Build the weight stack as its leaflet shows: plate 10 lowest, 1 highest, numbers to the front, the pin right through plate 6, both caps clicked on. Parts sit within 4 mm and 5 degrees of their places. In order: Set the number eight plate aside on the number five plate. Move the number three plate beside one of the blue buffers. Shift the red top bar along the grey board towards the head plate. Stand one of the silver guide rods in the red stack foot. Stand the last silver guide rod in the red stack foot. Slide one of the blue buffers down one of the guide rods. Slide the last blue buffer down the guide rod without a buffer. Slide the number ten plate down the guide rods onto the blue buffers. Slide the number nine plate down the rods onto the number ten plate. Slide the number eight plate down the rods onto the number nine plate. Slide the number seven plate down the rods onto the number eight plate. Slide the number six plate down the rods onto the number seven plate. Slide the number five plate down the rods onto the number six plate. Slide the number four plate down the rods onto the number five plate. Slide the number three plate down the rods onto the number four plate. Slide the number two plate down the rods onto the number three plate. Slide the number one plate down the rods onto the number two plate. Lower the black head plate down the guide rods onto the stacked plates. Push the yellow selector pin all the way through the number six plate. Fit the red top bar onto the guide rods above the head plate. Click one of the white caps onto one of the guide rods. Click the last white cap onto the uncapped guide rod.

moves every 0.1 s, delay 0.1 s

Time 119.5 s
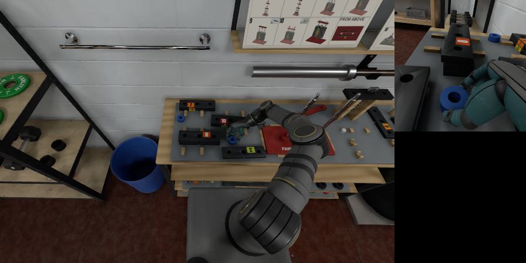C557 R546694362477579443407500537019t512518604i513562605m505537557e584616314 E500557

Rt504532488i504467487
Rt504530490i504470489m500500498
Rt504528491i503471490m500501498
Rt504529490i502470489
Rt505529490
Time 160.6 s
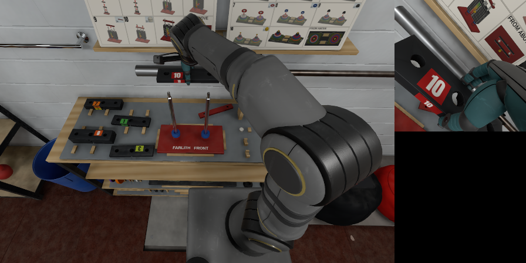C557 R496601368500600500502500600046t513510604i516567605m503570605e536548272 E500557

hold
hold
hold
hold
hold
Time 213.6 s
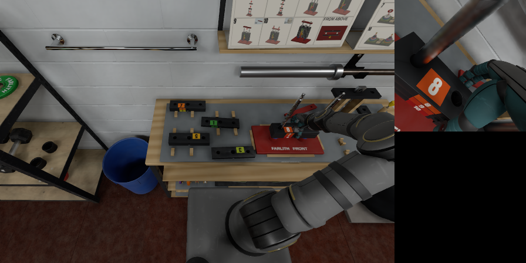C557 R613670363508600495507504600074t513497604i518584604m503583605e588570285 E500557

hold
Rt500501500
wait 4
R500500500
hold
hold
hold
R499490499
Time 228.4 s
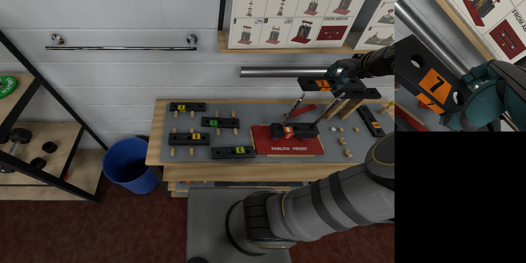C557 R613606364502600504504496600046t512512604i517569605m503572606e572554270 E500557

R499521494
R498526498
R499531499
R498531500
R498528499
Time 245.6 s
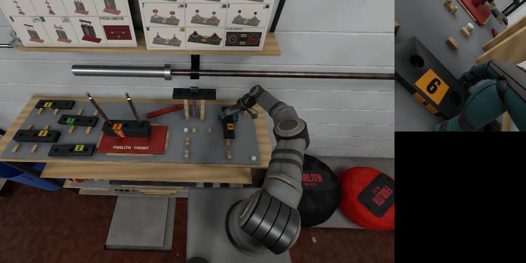C557 R544694391500600500400500502068t513499604i518579606m503580605e574617322 E500557

R500502500t500504500i500498500m500497500
Rt500509500i500493500m500492500
Rt500513500i500489500m500488500
R501502501t500512500i500489500m500488500
Rt500499500i500489500m500488500
Rt499500500i500501500m500491500
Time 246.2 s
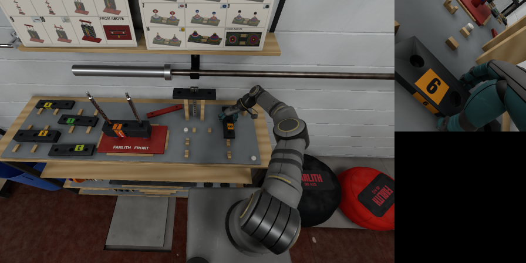C557 R544694391499600500400499503052t513506604i518571606m504572605e574618322 E500557

Rt500517498i500492499m500497499
Rt502535493i499483497m500493498
Rt504545486i499474494m500488497
Rt503542487m500486497
R500502500t503543486i500471493m500483497
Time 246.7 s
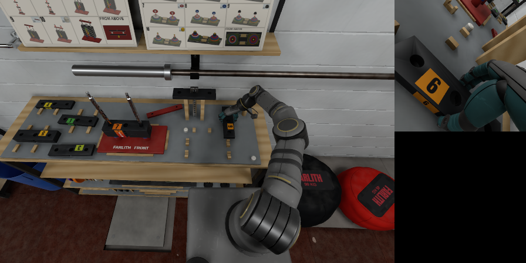C557 R544694391500600500400500503049t514509604i517570605m503571605e573618322 E500557

Rt503542486
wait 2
R501498500
R501493500
R501487500
R501479499500501499500
R503468498500503500500
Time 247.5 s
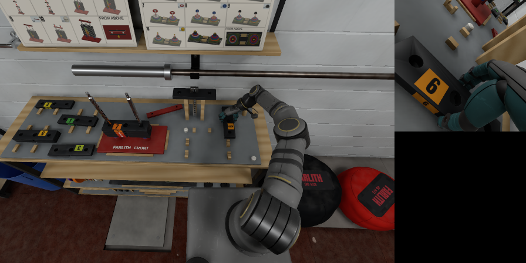C557 R544694391500600500400500502049t513509605i518569605m504571605e574617321 E500557

R507460496500506500500
R514447493500511500500e527461479
R520439490500516500500
R525434487499520501500
R529434485499523501500
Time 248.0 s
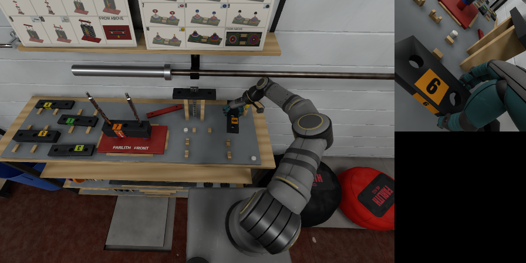C557 R548677389501600500401501515049t513509605i518569605m504571605e581606316 E500557

R530436484499525501500
R530439484499526501500
R530442485499526501500
R530444486499525501500
R531447487499525501500
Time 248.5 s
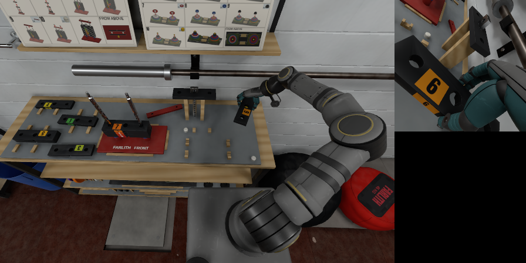C557 R560654384499600499412500547049t513509605i518569605m504571605e590586301 E500557

R532449487499525501500
R534452486499526500500
R536453486499526500500
R538455486499526500500
R540456487499526500500
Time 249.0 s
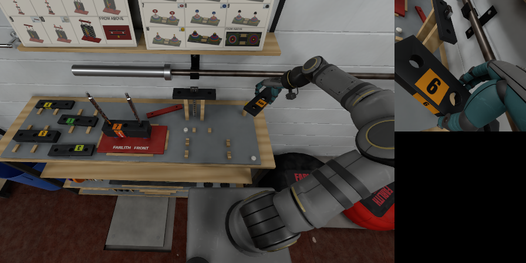C557 R573636379498600499433500574048t513509605i518569605m504571605e588572287 E500557

R543458487500526499500
R546459487500526499500
R548460486500526499500e487483480
R551460486500525499500e488486483
R553458485501525499500
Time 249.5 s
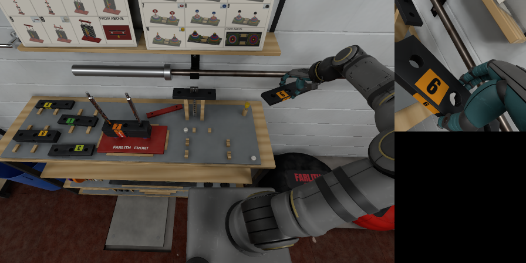C557 R588623374499600499459500591049t513509605i518569605m504571605e582562277 E500557

R554456484501525499500
R551457484501522499500
R546459486500519499500
R538466488500514499500
R529472491500511499500
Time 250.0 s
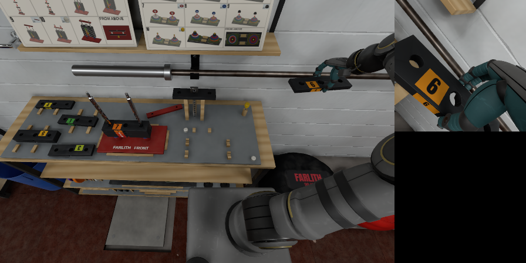C557 R610607368500600500492500600048t513509605i518569605m504571605e578558273 E500557

R518481494
hold
hold
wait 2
B500501500
B500505500
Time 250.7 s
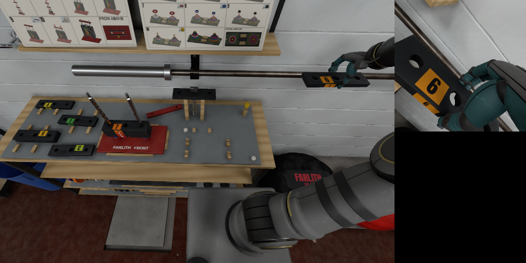C557 R616602366500600500500500600048t513509605i518569605m504571605e578558273 E500557

B500511500
B500518500
B500525499
B500531499
B501537499
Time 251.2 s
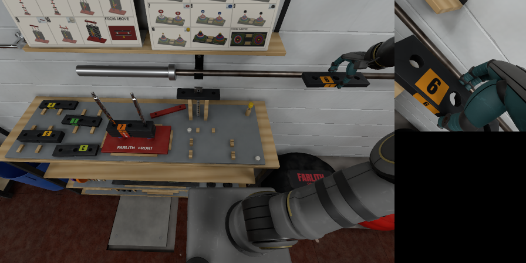C557 R616602366500600500499500600048t513509605i518569605m504571605e577558273 E500557

B501542499
B500548499
B500553499
B500558499
B501562498
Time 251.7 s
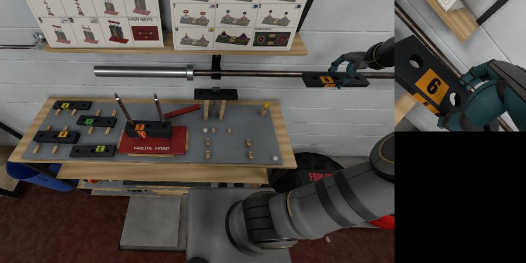C557 R616602366500600500499500600048t513509605i518569605m504571605e577558273 E500557

B501565498
R499496499 B501569498
R501495497500500501500 B500572499
B499576500
B500577499
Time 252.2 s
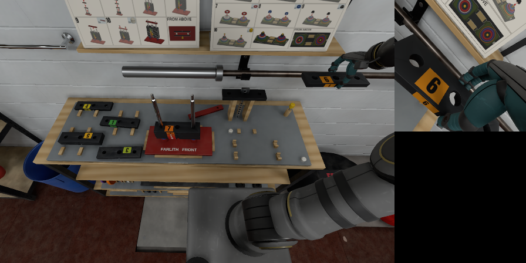C557 R616602365500600500500500600048t513509605i518569605m504571605e577558272 E500557

B501579498
B501579498
B501578498
B501578498
B501578498
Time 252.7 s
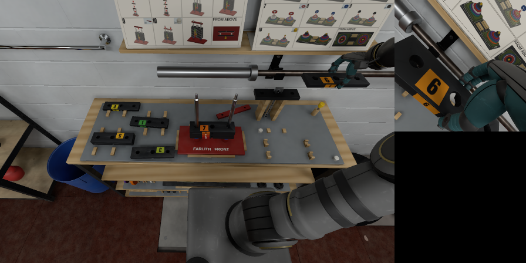C557 R616602366500600500500500600048t513509605i518569605m504571605e578558273 E500557

B501577498
B501575498
B500573498
B500570498
B500567499
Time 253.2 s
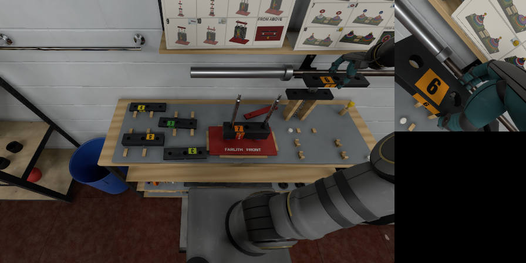C558 R616603366500600500500500600048t513509605i518569605m504571605e574558271 E500557

B500565499
B501559499
B501554498
B500549499
B500544499
